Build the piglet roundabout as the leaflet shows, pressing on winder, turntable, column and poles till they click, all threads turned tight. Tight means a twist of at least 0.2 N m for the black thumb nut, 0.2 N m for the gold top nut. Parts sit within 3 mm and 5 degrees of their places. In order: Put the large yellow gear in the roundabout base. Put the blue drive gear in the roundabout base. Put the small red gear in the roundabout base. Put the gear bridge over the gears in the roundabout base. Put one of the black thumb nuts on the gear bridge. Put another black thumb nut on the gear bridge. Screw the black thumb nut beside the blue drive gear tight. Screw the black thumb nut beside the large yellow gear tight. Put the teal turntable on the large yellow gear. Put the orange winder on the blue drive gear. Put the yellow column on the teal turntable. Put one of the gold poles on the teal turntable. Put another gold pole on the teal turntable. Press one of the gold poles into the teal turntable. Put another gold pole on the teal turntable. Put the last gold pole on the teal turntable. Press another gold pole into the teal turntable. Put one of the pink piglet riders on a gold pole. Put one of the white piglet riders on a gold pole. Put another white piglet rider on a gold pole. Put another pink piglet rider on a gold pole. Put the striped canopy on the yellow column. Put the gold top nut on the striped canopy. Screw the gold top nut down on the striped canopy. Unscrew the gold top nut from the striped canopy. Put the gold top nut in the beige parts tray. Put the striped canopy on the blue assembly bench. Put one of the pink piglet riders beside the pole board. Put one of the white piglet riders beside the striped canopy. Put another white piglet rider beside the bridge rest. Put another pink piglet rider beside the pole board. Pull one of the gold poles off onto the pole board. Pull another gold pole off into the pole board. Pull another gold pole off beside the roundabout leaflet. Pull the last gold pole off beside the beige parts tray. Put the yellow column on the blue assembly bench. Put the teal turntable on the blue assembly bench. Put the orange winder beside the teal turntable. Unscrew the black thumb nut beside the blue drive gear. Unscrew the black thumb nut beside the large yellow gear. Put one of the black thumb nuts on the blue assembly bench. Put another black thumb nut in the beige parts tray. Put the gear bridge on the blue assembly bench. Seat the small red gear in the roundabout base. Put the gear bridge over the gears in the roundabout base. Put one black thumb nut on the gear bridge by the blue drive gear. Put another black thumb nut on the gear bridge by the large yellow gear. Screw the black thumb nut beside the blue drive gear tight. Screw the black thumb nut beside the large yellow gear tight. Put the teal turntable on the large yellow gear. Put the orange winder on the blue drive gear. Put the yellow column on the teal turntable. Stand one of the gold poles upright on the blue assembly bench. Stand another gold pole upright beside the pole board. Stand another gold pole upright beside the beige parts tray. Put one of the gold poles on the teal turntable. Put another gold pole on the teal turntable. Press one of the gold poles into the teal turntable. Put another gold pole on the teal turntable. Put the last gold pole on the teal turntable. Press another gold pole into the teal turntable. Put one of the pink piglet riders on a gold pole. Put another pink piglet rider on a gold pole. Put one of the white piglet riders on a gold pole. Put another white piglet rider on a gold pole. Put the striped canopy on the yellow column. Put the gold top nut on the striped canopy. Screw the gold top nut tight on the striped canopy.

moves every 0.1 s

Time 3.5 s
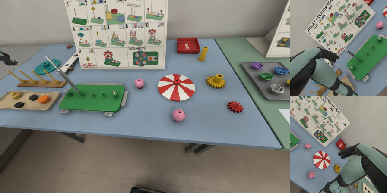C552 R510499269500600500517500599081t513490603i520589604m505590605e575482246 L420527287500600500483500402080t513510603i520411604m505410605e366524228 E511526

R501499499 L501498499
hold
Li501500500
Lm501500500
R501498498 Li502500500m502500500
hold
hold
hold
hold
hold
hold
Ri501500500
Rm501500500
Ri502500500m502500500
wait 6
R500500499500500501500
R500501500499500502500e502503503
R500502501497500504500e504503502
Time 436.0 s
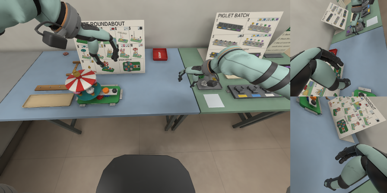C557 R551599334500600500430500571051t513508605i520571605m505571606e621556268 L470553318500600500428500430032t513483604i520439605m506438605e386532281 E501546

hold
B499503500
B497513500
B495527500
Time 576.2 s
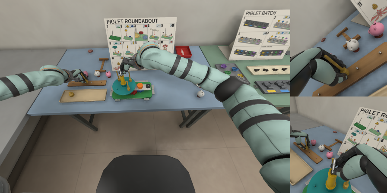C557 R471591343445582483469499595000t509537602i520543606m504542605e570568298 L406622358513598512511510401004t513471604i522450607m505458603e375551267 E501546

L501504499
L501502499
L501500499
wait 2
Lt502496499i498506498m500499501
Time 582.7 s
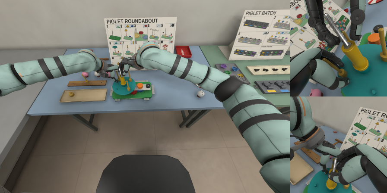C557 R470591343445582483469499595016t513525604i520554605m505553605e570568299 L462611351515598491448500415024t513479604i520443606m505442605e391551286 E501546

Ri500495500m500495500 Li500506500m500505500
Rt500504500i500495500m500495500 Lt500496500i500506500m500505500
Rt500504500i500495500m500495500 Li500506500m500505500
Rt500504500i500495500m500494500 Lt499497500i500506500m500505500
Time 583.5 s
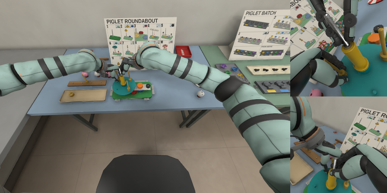C557 R470591343445582483469499595000t513531605i520545606m506544606e570568299 L462611351515598491448500415010t513475605i521453606m505451605e390551286 E501546

Rt501508497m499496497 Lt502476491i497510495m499508495
Rt501511496i499493497m499493497 Lt503476490i497511495m499510495
R501499499t501511496 Lt502476490i497513495m500511495
R501500499t501512496i498493498m500492497
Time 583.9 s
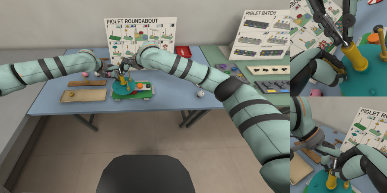C557 R470591343445582483469499595000t512532604i521543605m505543606e570568299 L462611351515598491448500415007t513472604i521453606m505451605e391551286 E501546

R500502499t502513496m500492496 L500496499t502478491
R500503498t502514495m500491496 L500494499
R500503498t502516494i498493497 L500492499
R499504498t502517493i497491496m498491495 L500491499
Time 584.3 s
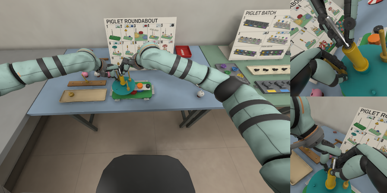C557 R470591343445582483469499595000t512532604i521543606m507543606e569568298 L462610351515598491448500415007t513472604i521454606m506451605e390551285 E501546

L500490499
Rt504519493m498490495 L500490500
Rt506519492i498491496
Rt506520491m499490495
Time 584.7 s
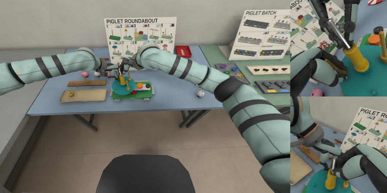C557 R470591343445582483469499595000t510534604i521543605m507542605e569568298 L462609351515598491448500415006t513472604i521455606m506451606e390550285 E501546

R499503496t507520491i497489495m497490494
Rt505520491
hold
Rt505521490i495488495m497488494
hold
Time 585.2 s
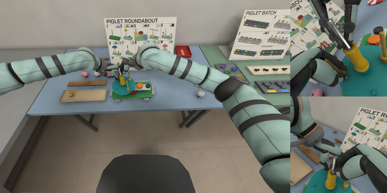C557 R470591343445582483469499595000t509536603i521543606m506543605e569568298 L462609351515598491448500415006t513472604i521455606m506451606e390550285 E501546

R499502497t505518492i496490495m497489495 Lt502480492i497509495m498511494
R500501497t505515494i497490496m498490496 Lt501483493i497508496m498509495
R500500497t505513495i497491496m498491496 Lt501485495i497507497
R500499497t505512495i497492496m498492496 Lt501486495m500508496
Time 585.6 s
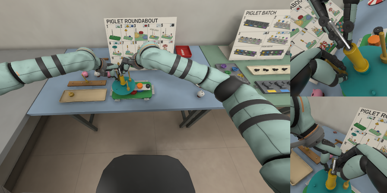C557 R470591343445582483469499595000t508536603i520543606m504542605e569568298 L462609351515598491448500415007t513472604i521454606m504451605e390550285 E501546

R501499497t505511496i497492497 Lt501487495m501507496
Lt501487496m501507497
Rt505510496i498492497m501493497 Lt500488496i498508497
Li498507497m500506497
hold
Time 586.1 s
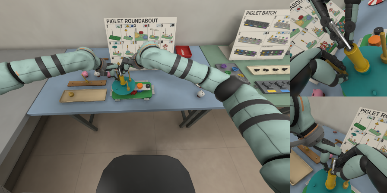C557 R470591343445582483469499595000t509536603i520543606m505542605e570568298 L462609351515598491448500415008t513473604i520454606m506452605e390550285 E501546

Rt504508497i498494497m500495497 L500495499t500493498i499503499m500503499
Rt503500499i499501499m500503499 L500497499t500499500i500500501m499500500
Rt503491501i501511500m500511500 L500498499t500501500i500499500m500499500
Rt503488502i501511500m500513501 Lt500502500i500499500m500498500
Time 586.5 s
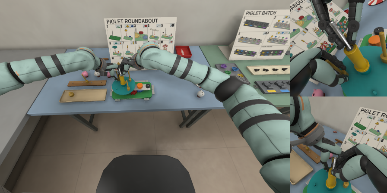C557 R470591343445582483469499595005t512531604i520549606m506548604e570568299 L462609351515598491448500415011t513475605i521452606m505450606e390550285 E501546

Rt502488501i500510499 Li500498499m500498499
Rt501493501i499505500 Lt500502500i500497500m500497500
R501498500t500498500i499502500 L501500499500500501500t500507500i500489500m500492500
L502502498501500503500t500505500
